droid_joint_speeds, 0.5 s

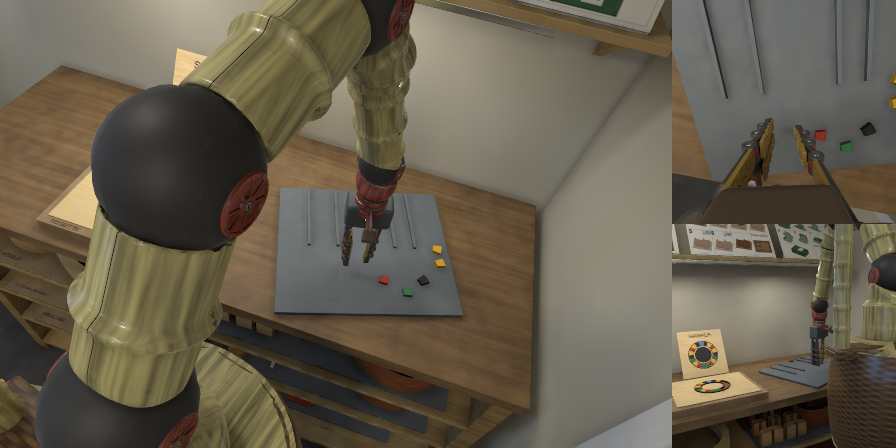R joints 1 30 37 89 1 24 -30, 581 -8 951, 0 1 -100, 46 -89 -1, 32. Torso joints 415. Base. Camera -10 -185 1768, 60 24 -76, 49 -86 11

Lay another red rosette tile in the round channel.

[0.23, 0.11, -0.01, -0.11, 0.01, 0.00, -0.06, 0.76, 0.000, 0.000, 0.000, 0.000]
